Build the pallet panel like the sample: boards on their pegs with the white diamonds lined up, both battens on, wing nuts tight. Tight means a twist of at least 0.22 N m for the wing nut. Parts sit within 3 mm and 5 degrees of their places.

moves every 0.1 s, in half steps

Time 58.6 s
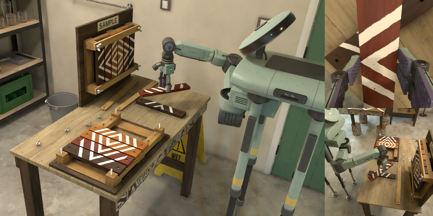C530 R518720692500600501449500586054e605679692

R443500388499424502500
R443500388497422501500
R446500394498424499500
R445500393500424500500
R445498393500426500500
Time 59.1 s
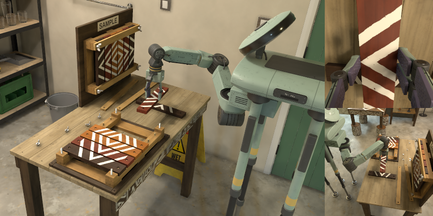C530 R502720663500600500405500531054e585681692

R444498390499424502500
R445500393499424502500e410490472
R445500393500424500500e413474463
R446498391500424500500e408482455
R446498391497424501500e405502453
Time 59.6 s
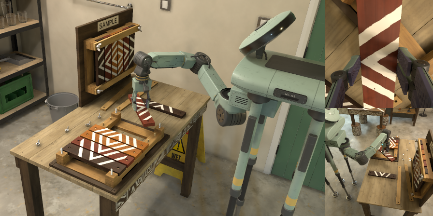C530 R487720633501600501408501460054e559678684

R445500393497424501500
R447508397499428502500
R451526402501432503500
R461540424499446502500
R478548462499472502500
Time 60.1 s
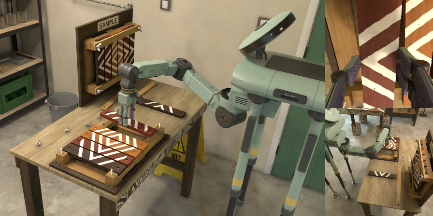C530 R474725607500600500451500413054e536682670

R491540488499490502500
R499520497
hold
hold
hold
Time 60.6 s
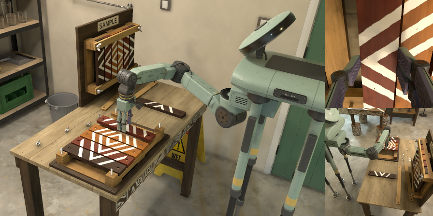C530 R473730605500600500455500411054e534685669

R499512502
R500522500
R500516500499500497500
R500504500
R500498500500500500500
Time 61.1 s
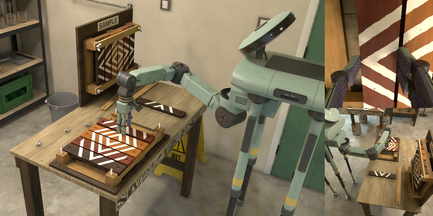C530 R473733605501600499455500411054e534687670

hold
R500500500500500500510
hold
hold
hold
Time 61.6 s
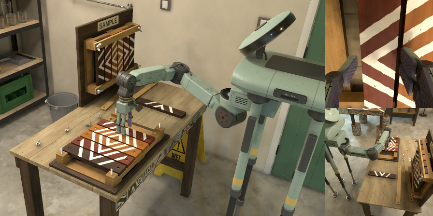C530 R473733605501600500455500411064e534687670

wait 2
R504476509501508503500
R510454522502522504500
R522452550502552508500
R532470577503580511500
R537478594501596514500
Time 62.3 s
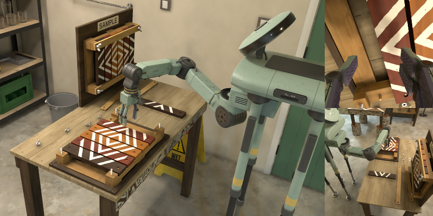C530 R477725615495600502426498433064e544680676

R540484593500596516500
R540488593497596517500
R537490594493598519500
R537492594492598521500
R539492595490598522500
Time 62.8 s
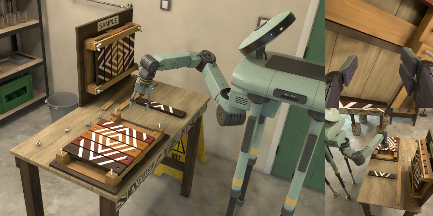C530 R488722641482598509403481517064e571675687

R540490593487594522500
R538492597484596523500
R539492595483594525500
R538492592480594526500
R538492592479592527500
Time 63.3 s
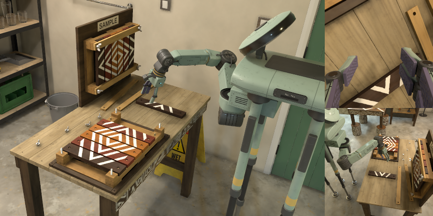C530 R498719666470594515458473586064e599674691

R539492595476592530500
R538492592473588530500
R535492586474582529500
R529494573479568525500e560524493
R521494552484548519500
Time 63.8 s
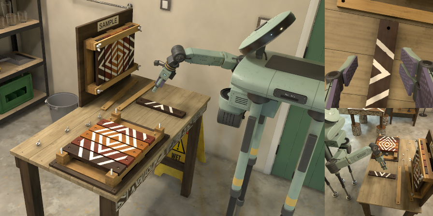C530 R508717689460589521537495593064e621680689

R510498527492526509500
hold
R500500500500500500500
R501500498
R501504498
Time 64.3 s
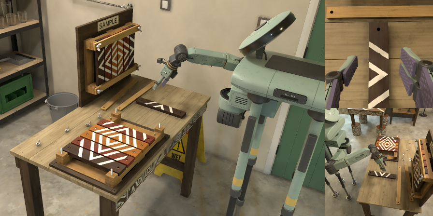C530 R510717693458588522547500588064e623681688

R505522496
R510546494
R518572492
R523590488
R520592489
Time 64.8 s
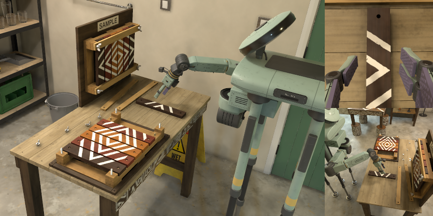C530 R513732691458588522547500588064e628688689

R513576494
R506558497
R503540499
R502520501
hold
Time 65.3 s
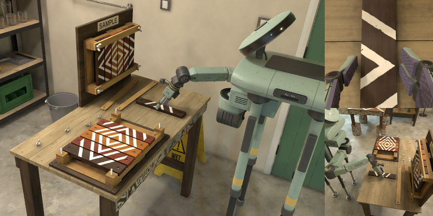C530 R515746690458588522547500588064e630694689

R500500500
hold
R500500500500498500475
hold
hold
hold
